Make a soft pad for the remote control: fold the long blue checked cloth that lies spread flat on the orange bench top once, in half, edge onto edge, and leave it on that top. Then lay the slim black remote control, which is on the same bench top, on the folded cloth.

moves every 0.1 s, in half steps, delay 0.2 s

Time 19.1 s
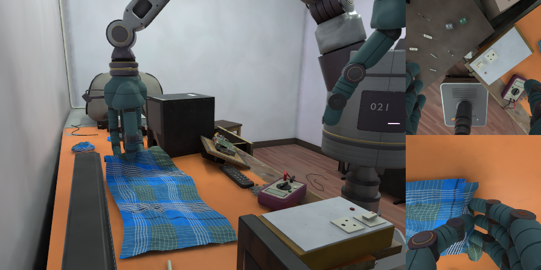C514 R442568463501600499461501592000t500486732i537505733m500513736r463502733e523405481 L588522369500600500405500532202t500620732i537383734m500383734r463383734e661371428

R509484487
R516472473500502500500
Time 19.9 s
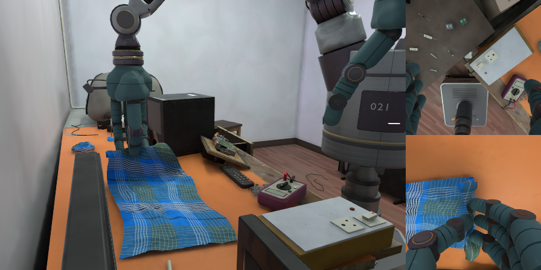C514 R449559449500600500463500593000t500486732i537505733m500514736r463502733e531398474 L588522369500600500405500532202t500620732i537383734m500383734r463383734e661372428

R550504405502504500500
R550514405502502502500 L502496502
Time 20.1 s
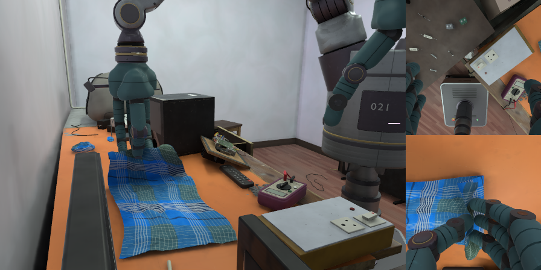C514 R454558439500600501463499593000t500486732i537505733m500514736r463502733e536399468 L588522369500600500405500532202t500620732i537383734m500383734r463383734e661372428

R550522407502502502500
R550530407502502502500
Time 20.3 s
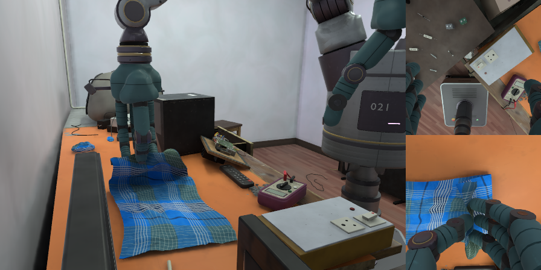C514 R459558429500600502465498594000t500486732i537505733m500514736r463502733e540401462 L588522369500600500405500532202t500620732i537383734m500383734r463383734e660371428

R546536411500504502500
R547542413500504502500
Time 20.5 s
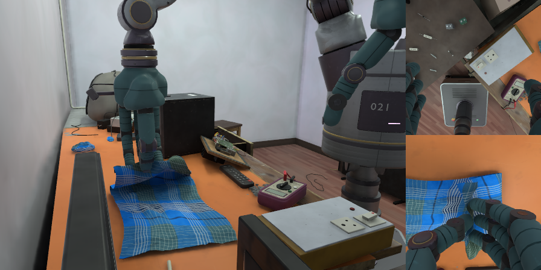C514 R464561419500600504466497594000t500486732i537505733m500514736r463502733e544405456 L588522369500600500405499532202t500620732i537383734m500383734r463383734e660371428

R545542415
R545540419498502502500
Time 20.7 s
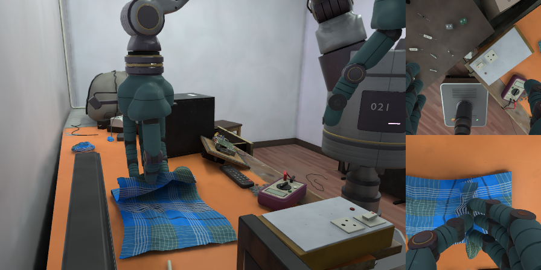C514 R468565410499600505467495594000t500486732i537505733m500514736r463502733e547410451 L588522369500600500405499532202t500620732i537383734m500383734r463383734e660371428

R538534431 L504496502
R531526446498500502500
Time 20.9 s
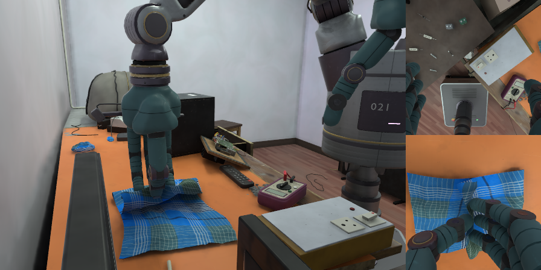C514 R473570401499600506468494595000t500486732i537505733m500514736r463502733e550417446 L588522369500600500405499532202t500620732i537383734m500383734r463383734e660371428

R520516461
R516510471
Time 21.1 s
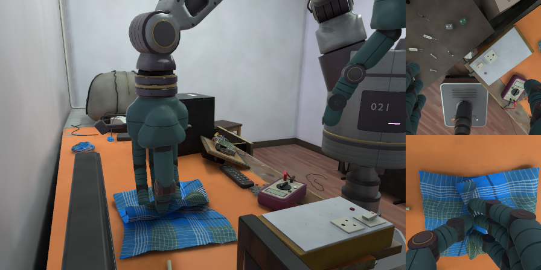C514 R477574393499600506469494595000t500486732i537505733m500514736r463502733e553423443 L588522369500600500405500532202t500620732i537383734m500383734r463383734e660371428

R509504485
hold
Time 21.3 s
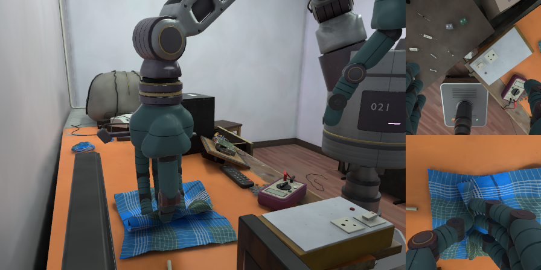C514 R479577388499600506469493595000t500486732i537505733m500514736r463502733e554427441 L588522369500600500405499532202t500620732i537383734m500383734r463383734e661371428

hold
hold
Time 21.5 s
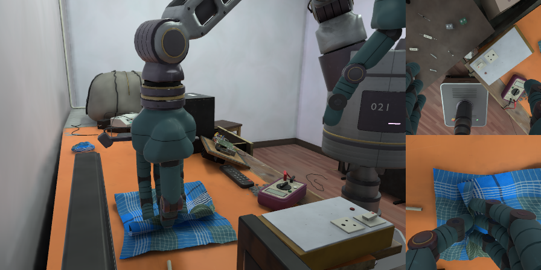C514 R480578386499600506469494595000t500486732i537505733m500514736r463502733e555429440 L588522369500600500405500532202t500620732i537383734m500383734r463383734e661371428

R502494502498500500500
Rt500510496
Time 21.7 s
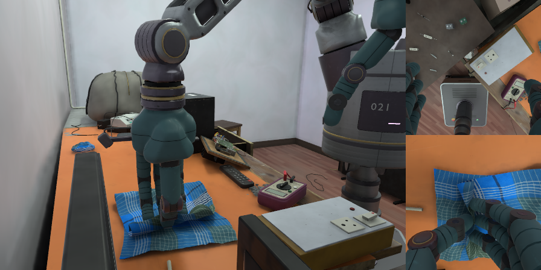C514 R480578386498600506469494595000t500486732i537505733m500514736r463502733e555428440 L588522369500600500405500532202t500620732i537383734m500383734r463383734e660371428

Rt500499498i500510502m500501499r500510502
R504496502t500480499i500519501m500517499r500525502
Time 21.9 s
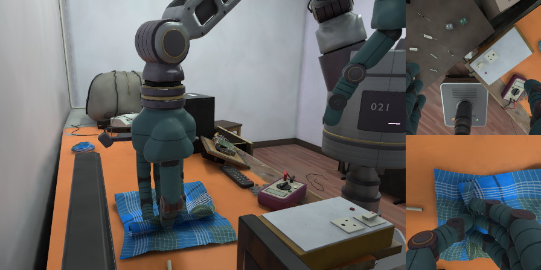C514 R480578386498600505469495595000t500486732i537505733m500514736r463502733e555428441 L588522369500600500405500532202t500620732i537383734m500383734r463383734e661371428

Rt500472499i500537501m500521498r500532501
Rt500474501m500529500r500535501
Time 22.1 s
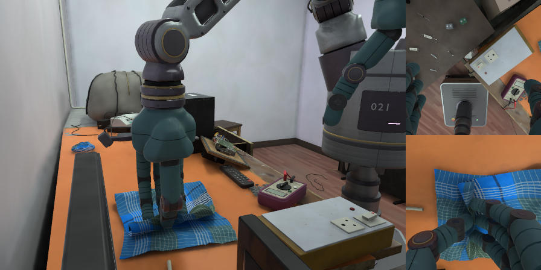C514 R480578386498600505469495595000t500486732i537507733m500514736r463503733e554428441 L588522369500600500405500532202t500620732i537383734m500383734r463383734e660371428

Rt500480500i500522501m500520500r500521500
Rr500513500
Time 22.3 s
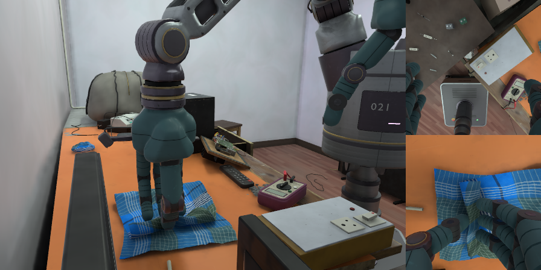C514 R480578386498600505469495595026t500472731i537524734m500526735r463522734e555428441 L588522369500600500405500532202t500620732i537383734m500383734r463383734e660371428

hold
Rt500497500
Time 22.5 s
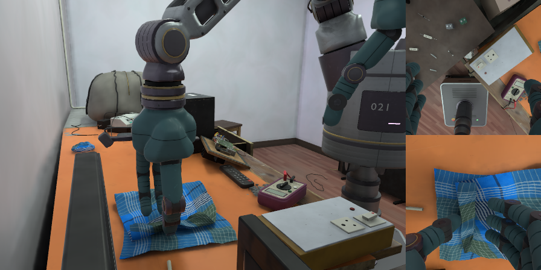C514 R480578386498600505469495595055t500458732i537542734m500541735r463541735e555428441 L588522369500600500405500532202t500620732i537383734m500383734r463383734e660371428

hold
R502494500
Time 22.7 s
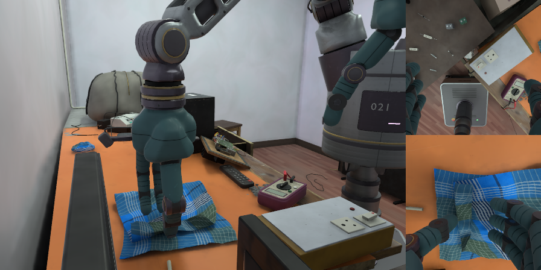C514 R480578386498600505469495595064t500453732i537545735m500545735r463545735e555428441 L588522369500600500405500532202t500620732i537383734m500383734r463383734e660371428

R505488490
R511480477
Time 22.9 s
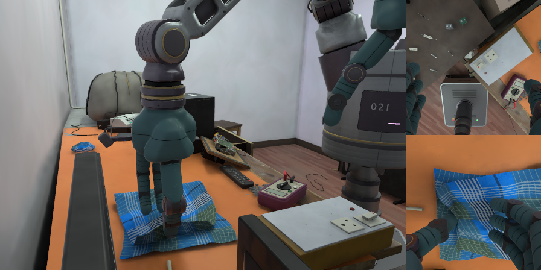C514 R480578386498600505469495595065t500452732i537545735m500546735r463545735e555428441 L588522369500600500405500532202t500620732i537383734m500383734r463383734e660371428

R514468471
R512458475
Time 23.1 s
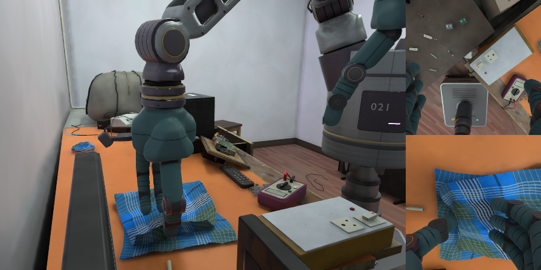C514 R480577385499600505469495595065t500452732i537545735m500546735r463546735e555428440 L588522369500600500405500532202t500620732i537383734m500383734r463383734e660371428

R507438486
R502420498
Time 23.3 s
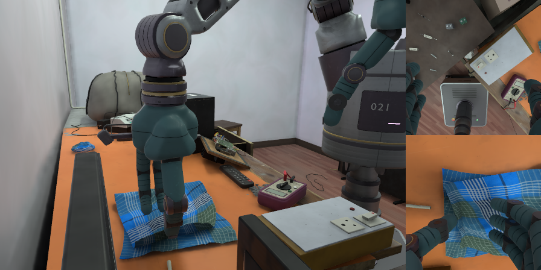C514 R482575382499600505469495595065t500452732i537545735m500546735r463546735e556428440 L588522369500600500405500532202t500620732i537383734m500383734r463383734e660371428

R495406518500498500500
R490404539498494500500
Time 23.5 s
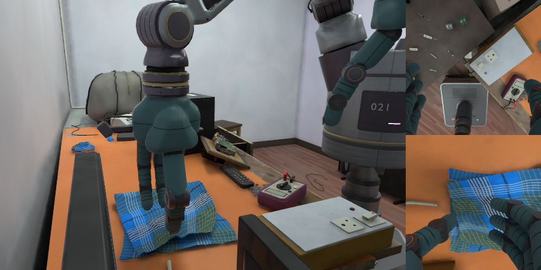C514 R482570380498600505469495595066t500452732i537545735m500546735r463546735e557424439 L588522369500600500405500532202t500620732i537383734m500383734r463383734e660371428

R484410561494486504500
R479424577492476506500
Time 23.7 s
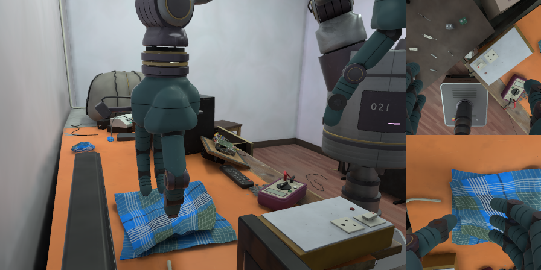C514 R482561381498600504468495595066t500452732i537545735m500546735r463546735e558417441 L588522369500600500405500532202t500620732i537383734m500383734r463383734e660371428

R479438583493474508500
R479450577493476508500
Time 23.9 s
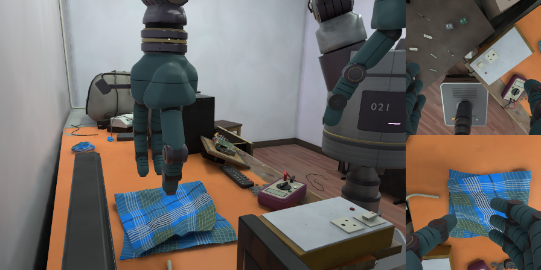C514 R480552387496600502464497593066t500452732i537545735m500546735r463546735e559405444 L588522369500600500405500532202t500620732i537383734m500383734r463383734e660371428

R486462559494482504500
R491474543498488502500
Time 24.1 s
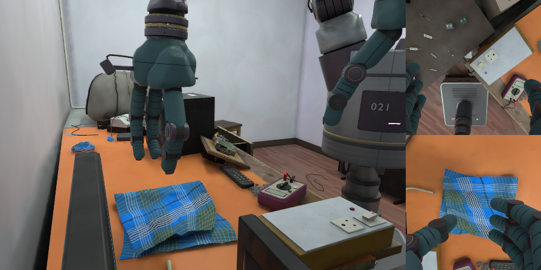C514 R477545395492600497455499589066t500452732i537545735m500546735r463546735e558393451 L588522369500600500405500532202t500620732i537383734m500383734r463383734e660371428

R495484520
hold
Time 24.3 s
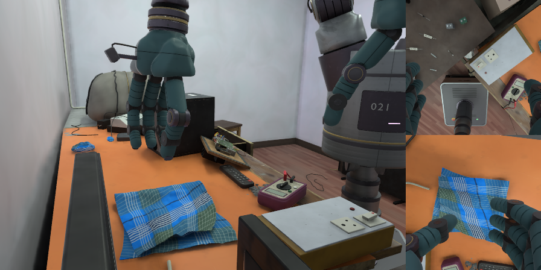C514 R475541401490599493448501585066t500452732i537545735m500546735r463546735e557385457 L588522369500600500405500532202t500620732i537383734m500383734r463383734e660372428

hold
R504496502
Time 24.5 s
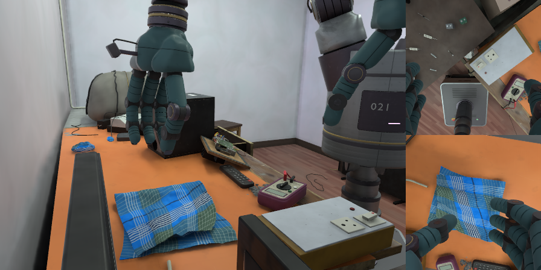C514 R474540404490599492446501584066t500452732i537545735m500546735r463546735e556382459 L588522369500600500405500532202t500620732i537383734m500383734r463383734e660372428

R504496504
R511496509500494500500
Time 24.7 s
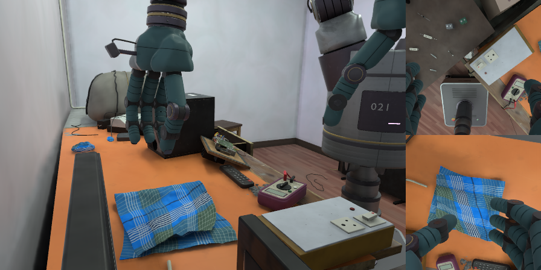C514 R474540404490599493446501584066t500452732i537545735m500546735r463546735e556383459 L588522369500600500405500532202t500620732i537383734m500383734r463383734e660371428

R519496517502488500500
R532494528502480500500
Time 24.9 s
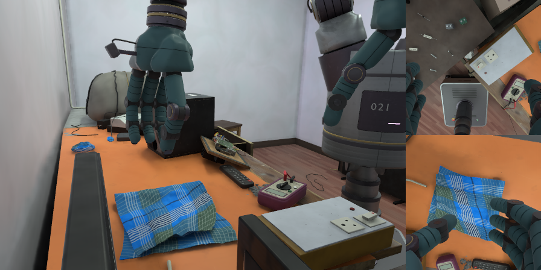C514 R475540404490599493446500584066t500452732i537545735m500546735r463546735e556383459 L588522369500600500405500532202t500620732i537383734m500383734r463383734e660371428

R544494537502472500500
R551496543502468500500
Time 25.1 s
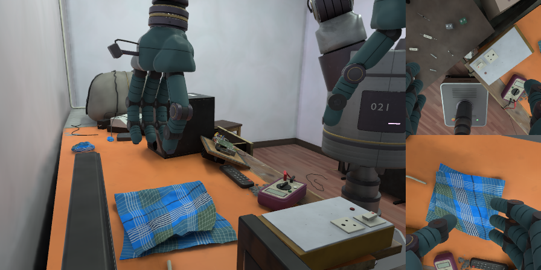C514 R476540406490599493443500582066t500452732i537545735m500546735r463546735e556382460 L588522369500600500405500532202t500620732i537383734m500383734r463383734e660371428

R553496547504466500500
R555498547506464498500
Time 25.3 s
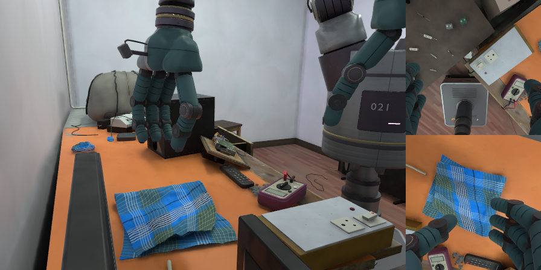C514 R480540409491599493435499576066t500452732i537545735m500546735r463546735e557378463 L588522369500600500405500532202t500620732i537383734m500383734r463383734e660371428

R555500547506464496500
R553502547506466496500
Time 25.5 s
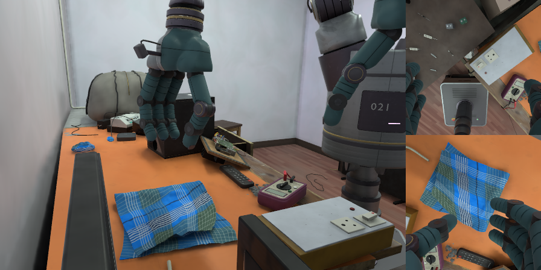C514 R485540414491599493426498568066t500452732i537545735m500546735r463546735e557373466 L588522369500600500405500532202t500620732i537383734m500383734r463383734e660371428

R553502547506466498500
R555504547506464498500
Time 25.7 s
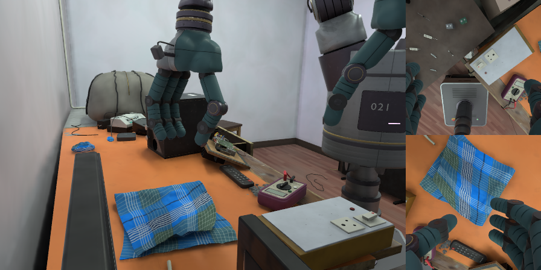C514 R491541418492599493418498557066t500452732i537545735m500546735r463546735e557370470 L588522369500600500405500532202t500620732i537383734m500383734r463383734e660372428

R555506547504464498500
R553510547504466496500
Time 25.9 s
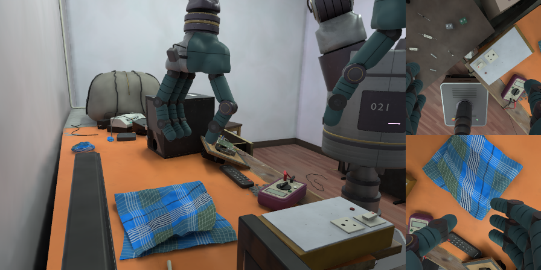C514 R496541423493600494411497546066t500452732i537545735m500546735r463546735e557367473 L588522369500600500405500532202t500620732i537383734m500383734r463383734e660372428

R551512547506466496500
R553514543506466498500
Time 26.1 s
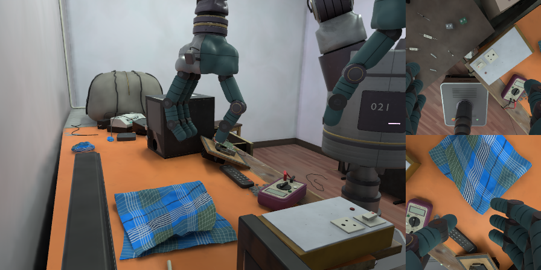C514 R502542428494600494406496533066t500452732i537545735m500546735r463546735e557365476 L588522369500600500405500532202t500620732i537383734m500383734r463383734e660372428

R553516543506464498500
R553518543504464498500
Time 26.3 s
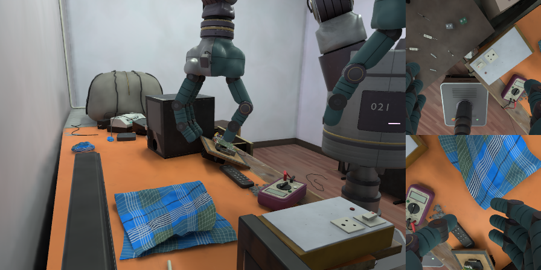C514 R507544432496600495402497521066t500452732i537545735m500546735r463546735e556363478 L588522369500600500405500532202t500620732i537383734m500383734r463383734e660372428

R551520545504466498500
R549524543504466498500
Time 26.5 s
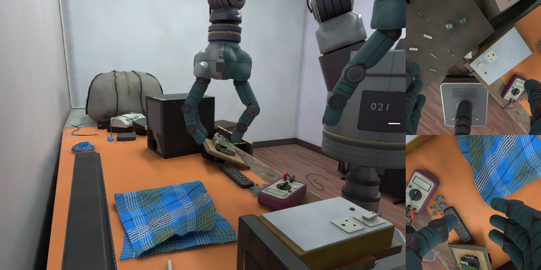C514 R512546437496600496400497508066t500452732i537545735m500546735r463546735e556362479 L588522369500600500405500532202t500620732i537383734m500383734r463383734e660372428

R549526541506466498500
R544526537506468498500
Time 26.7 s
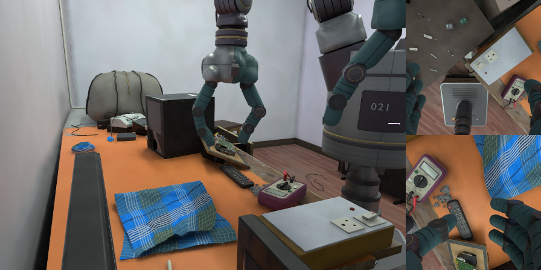C514 R517549441497600497400497495066t500452732i537545735m500546735r463546735e556362481 L588522369500600500405500532202t500620732i537383734m500383734r463383734e660372428

R540524534504472498500
R530518526502478498500
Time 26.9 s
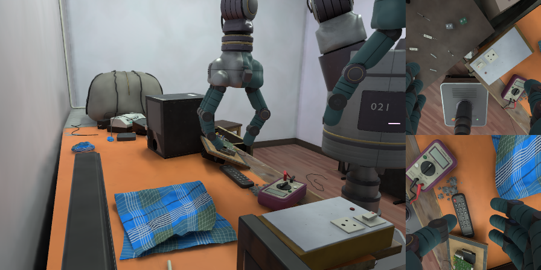C514 R522552445498600498402497482066t500452732i537545735m500546735r463546735e555362481 L588522369500600500405500532202t500620732i537383734m500383734r463383734e660372428

R521512519502486498500
R513504509502492500500
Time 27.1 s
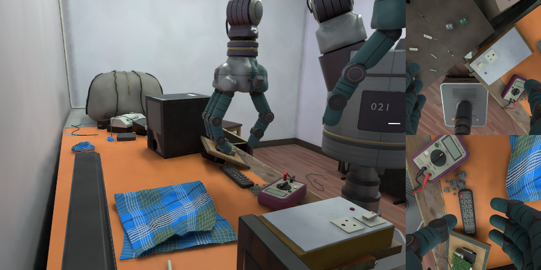C514 R526555449498600499404498471066t500452732i537545735m500546735r463546735e555363480 L588522369500600500405500532202t500620732i537383734m500383734r463383734e660372428

hold
hold
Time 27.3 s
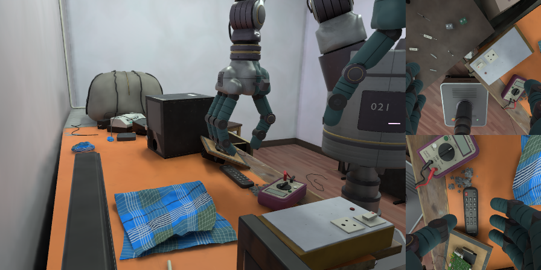C514 R528557451499600499406498466066t500452732i537545735m500546735r463546735e554364480 L588522369500600500405500532202t500620732i537383734m500383734r463383734e660372428

hold
R498512506
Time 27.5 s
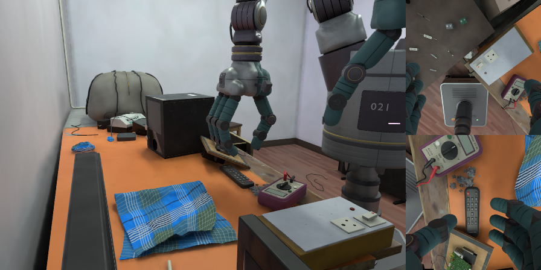C514 R529557451498600499407498464066t500452732i537545735m500546735r463546735e554364479 L588522369500600500405500532202t500620732i537383734m500383734r463383734e660372428

R497530512
R495552518500502500500
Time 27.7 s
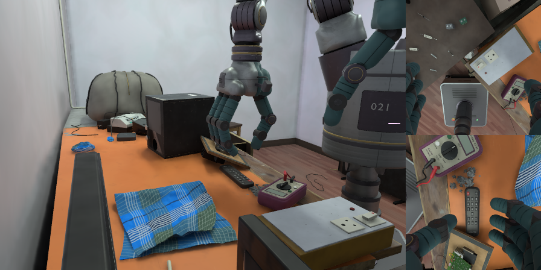C514 R529557451499600500407499464066t500452732i537545735m500546735r463546735e554364479 L588522369500600500405500532202t500620732i537383734m500383734r463383734e660372428

R495562518
R497568518
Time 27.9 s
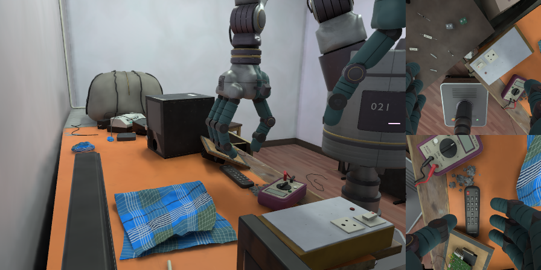C514 R528560452499600500406499465066t500452732i537545735m500546735r463546735e553367478 L588522369500600500405499532202t500620732i537383734m500383734r463383734e660372428

R497564514
R499550508
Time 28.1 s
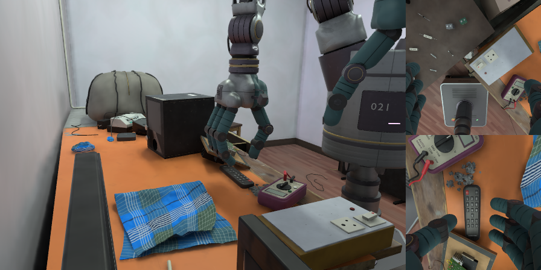C514 R527567454499600500406499465066t500452732i537545735m500546735r463546735e549372475 L588522369500600500405499532202t500620732i537383734m500383734r463383734e660372428

R502536504
R502526502
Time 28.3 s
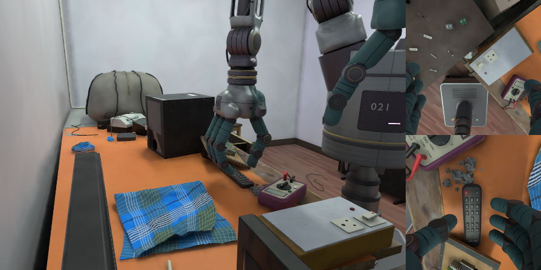C514 R527574455499600500406499465066t500452732i537545735m500546735r463546735e546378473 L588522369500600500405499532202t500620732i537383734m500383734r463383734e660371428

R504520504
R502510502
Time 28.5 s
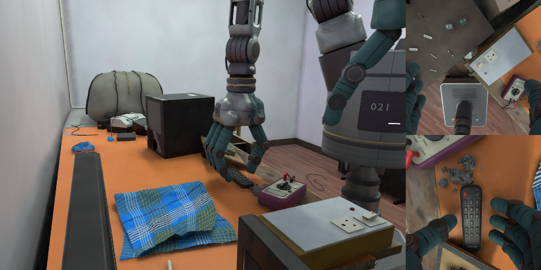C514 R527579455499600500406499465066t500452732i537545735m500546735r463546735e544382471 L588522369500600500405500532202t500620732i537383734m500383734r463383734e660371428

hold
hold
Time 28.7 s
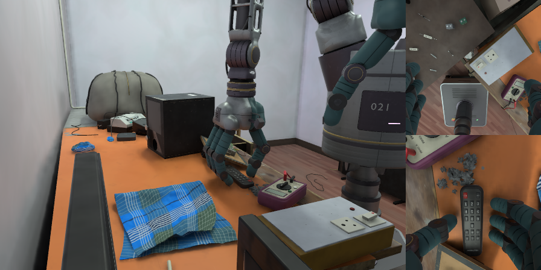C514 R527581456499600500406499465065t500452731i537546735m500546735r463546735e543385470 L588522369500600500405499532202t500620732i537383734m500383734r463383734e660371428

Rt500504501i500495500m500495500r500495500
hold
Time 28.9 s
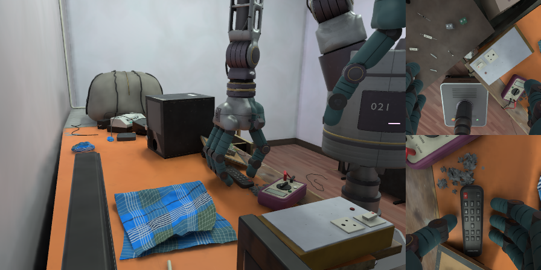C514 R527581456499600500406499465065t500452731i537546735m500546735r463546735e543385470 L588522369500600500405499532202t500620732i537383734m500383734r463383734e660372428

Ri500495500m500495500r500495500
Rt500505500i500495500m500495500r500495500
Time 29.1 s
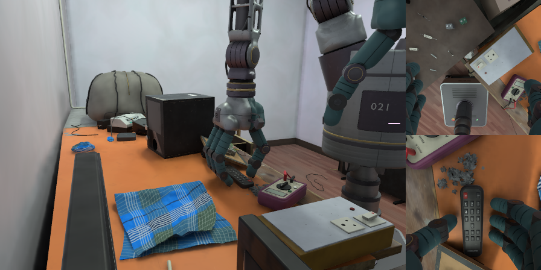C514 R527581456499600500406499465065t500452732i537545735m500545735r463545735e542385470 L588522369500600500405500532202t500620732i537383734m500383734r463383734e660372428

Rt500506500i500495500m500495500r500495500
Ri500495500m500495500r500495500
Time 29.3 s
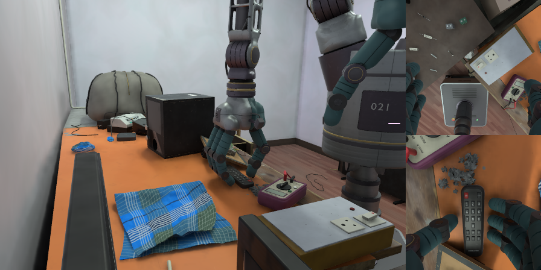C514 R527581456500600500406500465059t500454732i537542735m500541735r463541734e542385471 L588522369500600500405500532202t500620732i537383734m500383734r463383734e660372428

Rt500506500i500495500m500495500r500495500
Rt500506500i500495500m500495500r500495500
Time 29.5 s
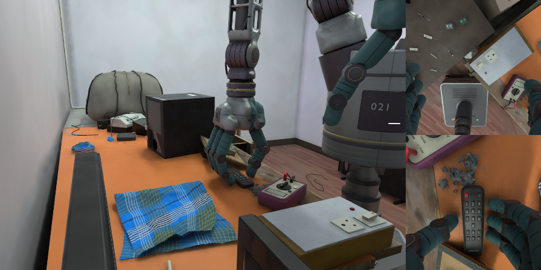C514 R527581456500600500406500465055t500455732i537539735m500538735r463538734e542385471 L588522369500600500405500532202t500620732i537383734m500383734r463383734e660372428

Ri500495500m500495500r500495500
Rt500506499i500495500m500495500r500495500
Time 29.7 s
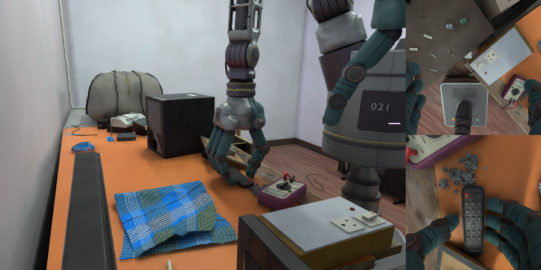C514 R527581456500600500406500465051t500456732i537536735m500535735r463535734e542385471 L588522369500600500405500532202t500620732i537383734m500383734r463383734e660372428

Rt500506499i500495500m500495500r500495500
Rt500506499i500495500m500495500r500495500
